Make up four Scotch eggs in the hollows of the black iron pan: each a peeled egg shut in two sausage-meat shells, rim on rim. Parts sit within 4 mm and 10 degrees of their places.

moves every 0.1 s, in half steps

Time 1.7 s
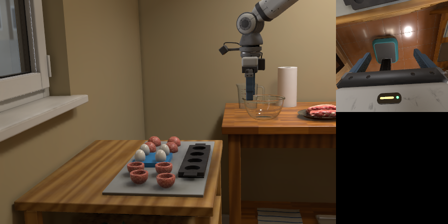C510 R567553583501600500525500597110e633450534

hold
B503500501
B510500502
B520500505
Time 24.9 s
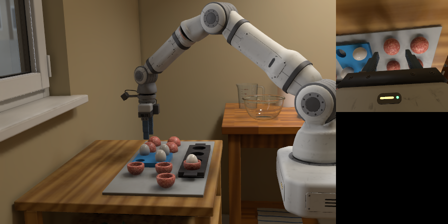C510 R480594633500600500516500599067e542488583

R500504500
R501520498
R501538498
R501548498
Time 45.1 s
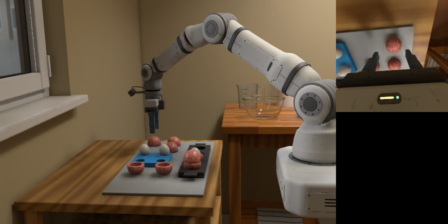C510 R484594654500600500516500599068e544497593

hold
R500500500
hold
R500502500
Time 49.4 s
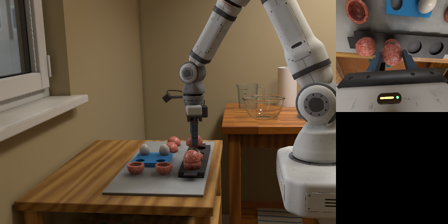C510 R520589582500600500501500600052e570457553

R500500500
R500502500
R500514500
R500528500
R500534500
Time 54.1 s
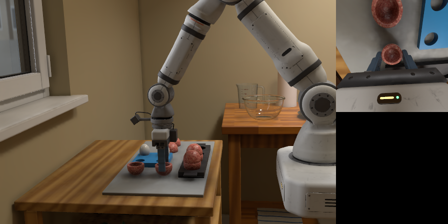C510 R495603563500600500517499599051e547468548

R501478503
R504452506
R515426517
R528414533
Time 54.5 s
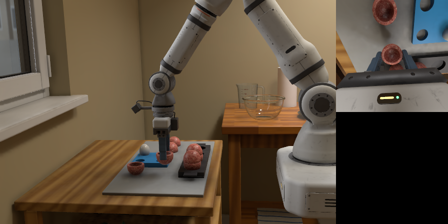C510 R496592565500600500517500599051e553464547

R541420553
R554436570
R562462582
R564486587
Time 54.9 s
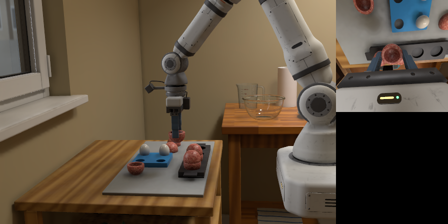C510 R508580580500600500517500599051e567457550

R566510587
R563528584
R555546577
R545556564
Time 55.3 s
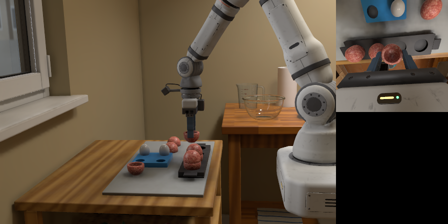C510 R520587597500600500517500599051e570458558

R530554543
R519542523
R508522507
hold
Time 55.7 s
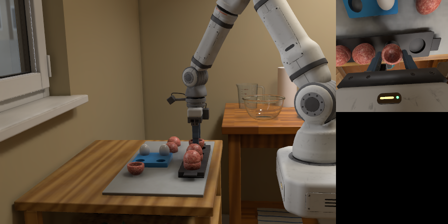C510 R523594602500600500516500599051e567461565

R500500500
hold
R500502500
R500516500
R500528500
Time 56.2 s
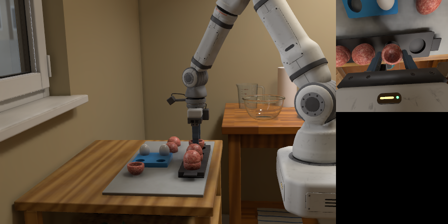C510 R523596601500600500517500599051e566462565

R500532500
R502526501
R503516499
R500506500500500500512
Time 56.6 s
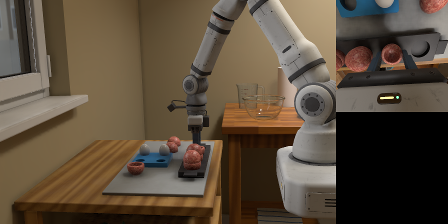C510 R523601602500600500517500599051e563465568

hold
R500500500
hold
hold
hold
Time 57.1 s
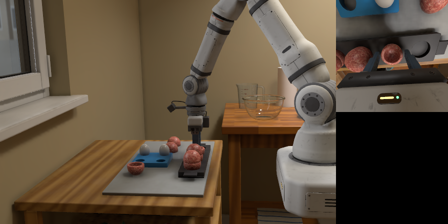C510 R523601602500600500517500599063e562465568

R486484503
R465468505500500500487
R436458508
R413458512
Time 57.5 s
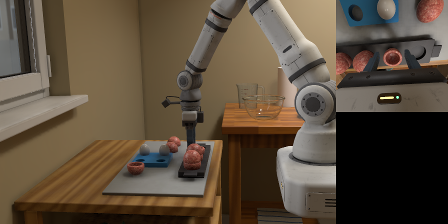C510 R516596603500600500517500599060e562464566

R403464514
R408474514
R428486512
R451496508
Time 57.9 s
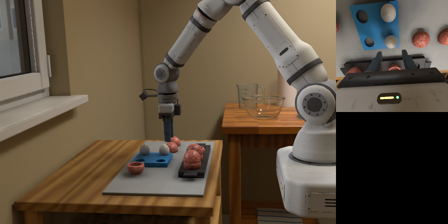C510 R498590605501600500517500599050e555468566

R475500503
hold
hold
hold
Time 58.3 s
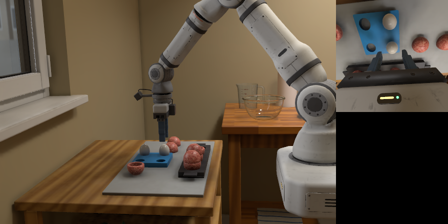C510 R495590606500600500517500599050e553470567

R500516500
R500534500
R500542500
R500536500
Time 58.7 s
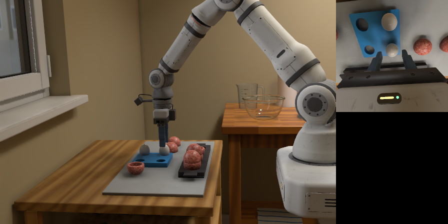C510 R495596606500600500517500599050e550472568

R500526500
R500516500
R500508500
R500504500
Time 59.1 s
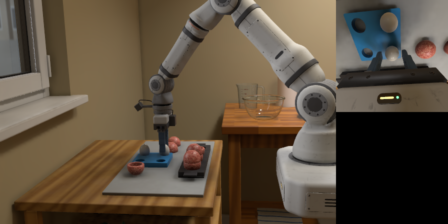C510 R494600606500600500517500599050e548474570

hold
hold
R500500500499500502479
hold
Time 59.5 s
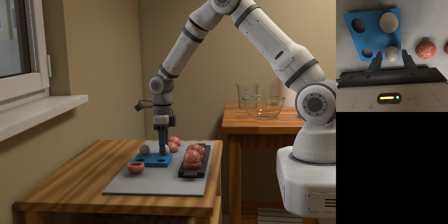C510 R494600606500600500516500599050e548474570

hold
hold
hold
hold
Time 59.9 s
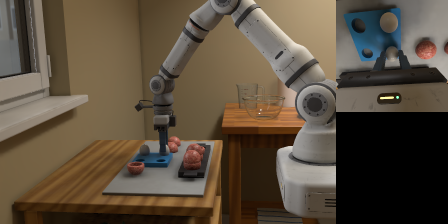C510 R494600606499600500517500599031e549474570

hold
hold
R503482499
R505466498
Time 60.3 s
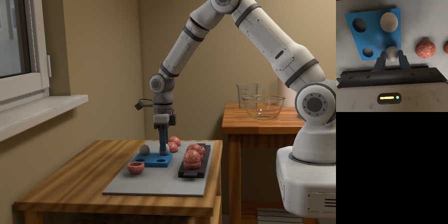C510 R495598606500600500517500599031e549474569

R525458497
R548460494
R574464489
R590470487501500498500
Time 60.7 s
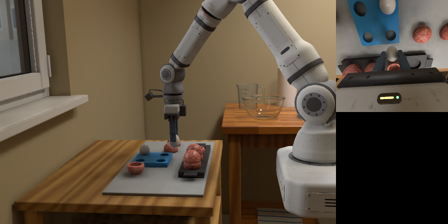C510 R506590604499600500517500599030e558466566

R591480488
R583488488
R563496489
R544502494
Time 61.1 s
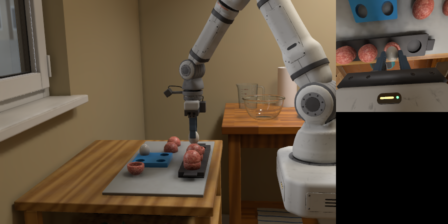C510 R522588602500600500517500599030e569460562

R520504498
hold
hold
R500516500
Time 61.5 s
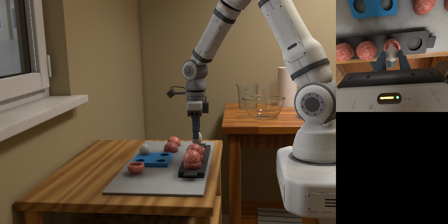C510 R523589602500600500516500599030e570459562

R500534500
R500540500
R498534499
R500524500
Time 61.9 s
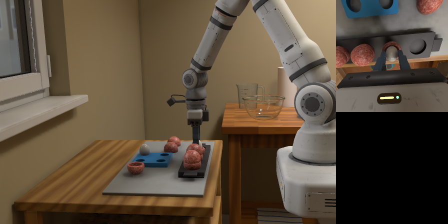C510 R523597601500600500516500599030e566462565

R500514500
R500508500
R500504500500500500516
hold
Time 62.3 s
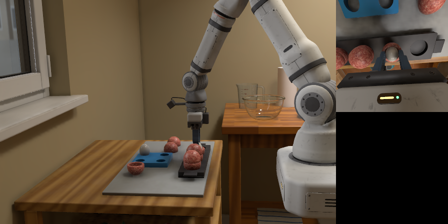C510 R523598602500600500516500599037e564463567

hold
hold
hold
hold
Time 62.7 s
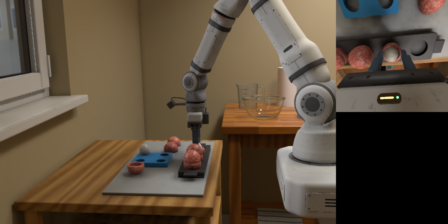C510 R523598602500600500516500599046e564463567

R500482500
R499464502500500500522
R494456508
R483462521
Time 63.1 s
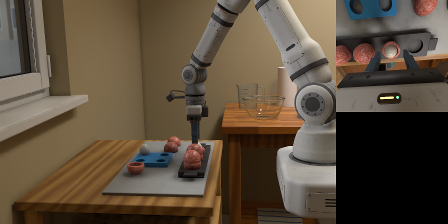C510 R522591603500600500516500599061e567461564

R465476544
R447488565
R438500576
R438506578
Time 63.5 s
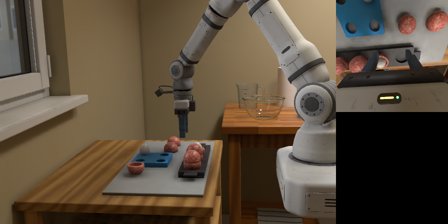C510 R511589616500600500516500599068e563465570

R442514573
R447518565
R461522547
R477520530
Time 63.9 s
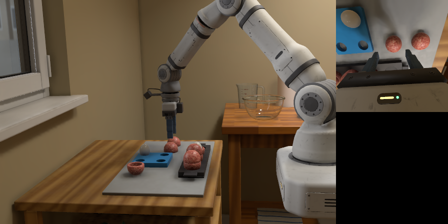C510 R501594628501600500516500599068e555475579

R490512513
R496502505
hold
hold
hold
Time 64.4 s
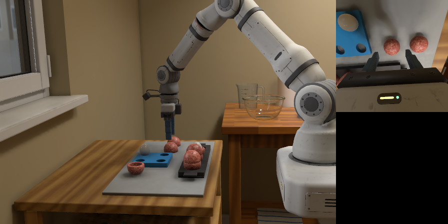C510 R500594629500600500516500599068e553477580

R500520500
R500540500
R500550500
R498546499
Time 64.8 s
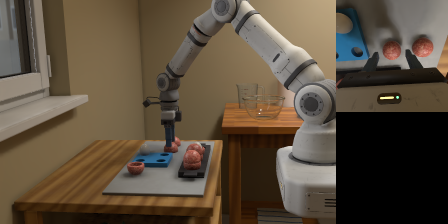C510 R500602629500600500516500599068e551480582

R501536498
R500526500
R500514500
R500506500
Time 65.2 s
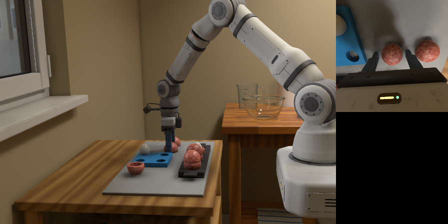C510 R500607629500600500516500599068e549483584

R500502500
hold
R500500500500500500483
hold
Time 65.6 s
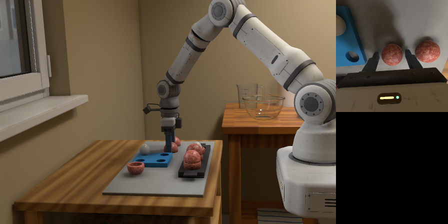C510 R500607629500600500516500599062e549483584

hold
hold
hold
hold
R503476499
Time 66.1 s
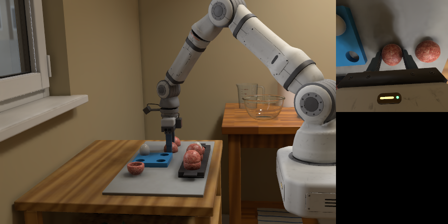C510 R500607629500600500516500599053e549483584

R507450492
R522428472
R540424449500498500500
R557436430
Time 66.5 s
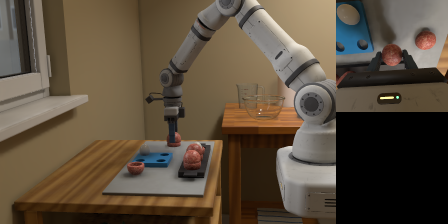C510 R505595624500600500516500599053e556473577

R568456420500498500500
R569476416498498499500
R565488421498496499500
R551498439
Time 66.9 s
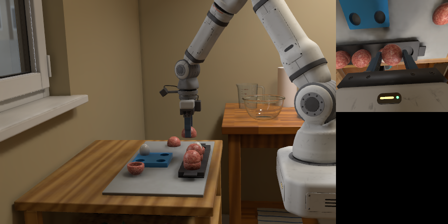C510 R518588607500600500514500599053e567461565

R535504458
R517504479
hold
hold
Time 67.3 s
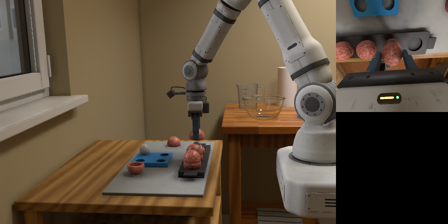C510 R523589601500600500514500599053e570459562

hold
R500516500500502500500
R500530500500504500500
R500536500500504500500
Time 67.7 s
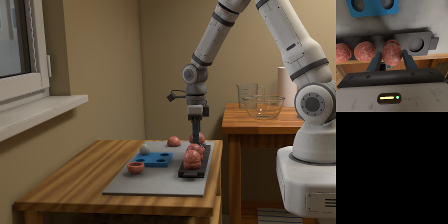C510 R523593602500600500515500599053e568460564

R499530502
R500520500500502500500
R500512500
R500506500
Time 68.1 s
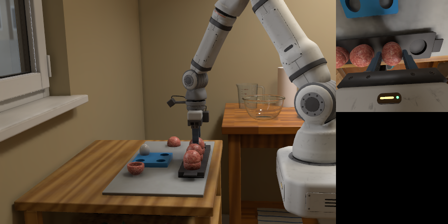C510 R523597602500600500516500599053e565463566

R500504500500500500510
R500502500
hold
hold
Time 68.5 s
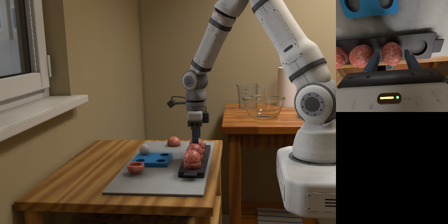C510 R523597602500600500516500599063e565463566

hold
hold
R500478500
R501456498500500500505
R496448494
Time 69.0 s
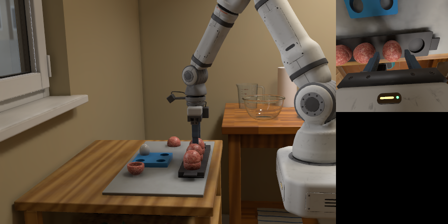C510 R523592601500600500516500599067e567461564

R484456487
R456470471
R428482453
R412492440
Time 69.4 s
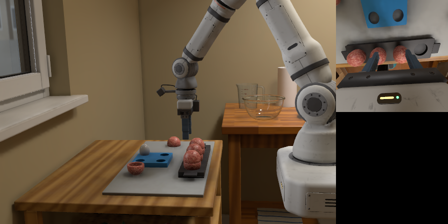C510 R512586594500600500516500599068e567459559

R407500436
R407504436499500502500
R407508436
R407512436
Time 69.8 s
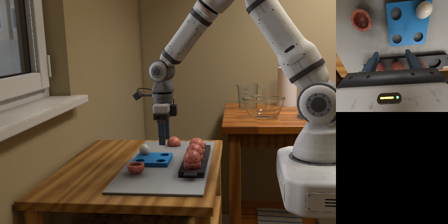C510 R493587581500600500517500599068e557463554

R408516439
R414520441
R422524447
R441524460
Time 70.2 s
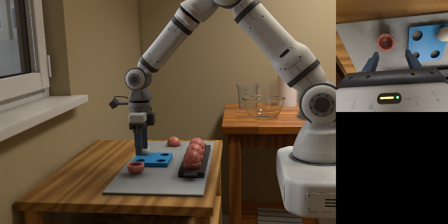C510 R476592569500600500516500599068e544470550

R460522475
R483512489
hold
hold
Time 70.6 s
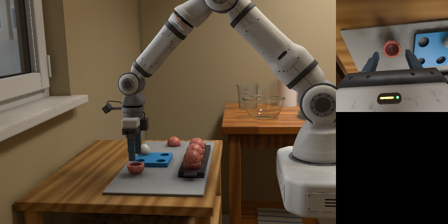C510 R472594567500600500517500599068e540473549

hold
R500518500
R500536500
R500542500
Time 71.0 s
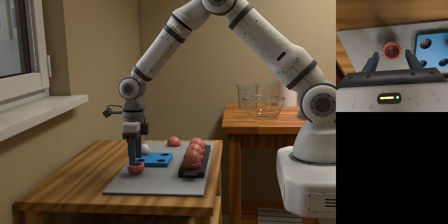C510 R472599567500600500517500599068e538475549

R500536500
R500522500
R501510498
R500502500
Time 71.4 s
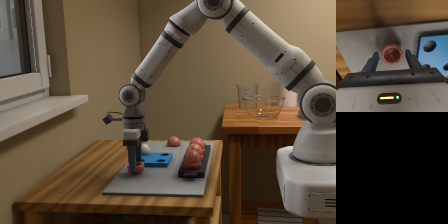C510 R472603566500600500517500599068e536477550

hold
R500500500500500500483
hold
hold
hold
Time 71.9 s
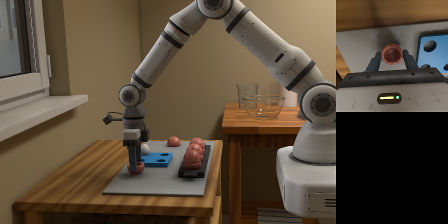C510 R472603566500600500517500599053e536478550

hold
hold
R502478501
R503454503
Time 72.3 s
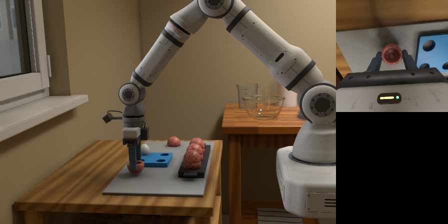C510 R472600567500600500516500599052e537477550

R513428512
R523416522500498500500
R541418538500494500500
R556432553500490500500
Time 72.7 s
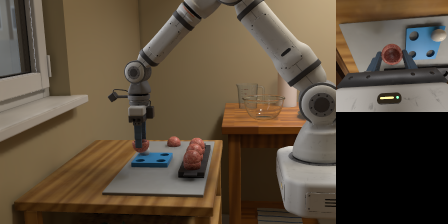C510 R478584572499600500514500599052e547468550

R567450564501486498500
R570464572501482498500
R574478573501480498500
R575488574500482500500
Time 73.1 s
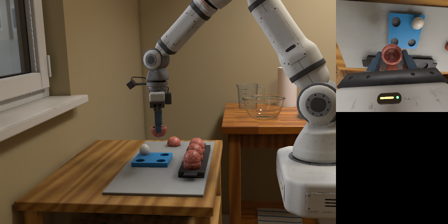C510 R493577587500600500501500600052e559462554

R577498575500482500500
R577506577501480498500
R575516576501480498500
R574522573503482499500
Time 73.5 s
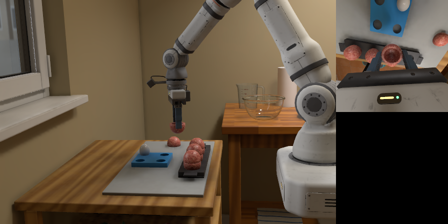C510 R509579603500600499487501599052e566460560

R573532571503482499500
R569538569500484500500
R559548561500488500500
R550554553501492498500
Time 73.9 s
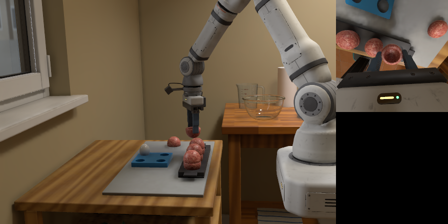C510 R522588617499600499477501597052e568462569

R535548536503494499500
R520536519
R510518508
hold
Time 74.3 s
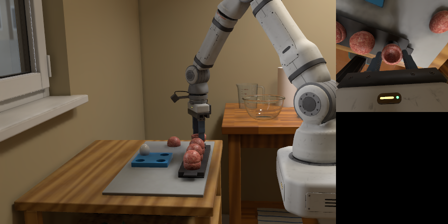C510 R526595621500600500475500597052e567465575

hold
hold
hold
R501516498
R501530498
